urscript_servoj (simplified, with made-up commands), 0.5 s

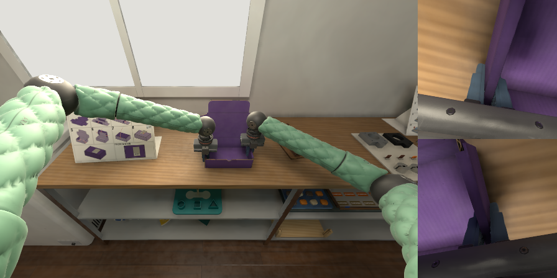R joints 53 42 -62 102 64 -96 52, 766 -215 853, 1 0 -100, -1 -100 0, 9. L joints 93 25 -116 101 87 -66 75, 728 15 849, 0 1 -100, -1 -100 -1, 9. Torso joints 714. Base. Head 0 40. Camera 145 -1 1483, 76 0 -65, 0 -100 0
right: servoj([0.9276, 0.7360, -1.0745, 1.7719, 1.1152, -1.6770, 0.8995])
right: rq_move(233)
left: servoj([1.6184, 0.4428, -2.0214, 1.7626, 1.5259, -1.1447, 1.3099])
left: rq_move(234)
set_torso([0.714])
set_base([0.000, 0.000, 0.0000])
set_head([-0.0010, 0.6992])

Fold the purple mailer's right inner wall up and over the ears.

right: servoj([0.9263, 0.7393, -1.0736, 1.7818, 1.1194, -1.6813, 0.9001])
right: rq_move(185)
left: servoj([1.6198, 0.4433, -2.0214, 1.7712, 1.5204, -1.1446, 1.3194])
left: rq_move(185)
set_base([0.000, 0.000, -0.0004])
set_head([0.0018, 0.6990])
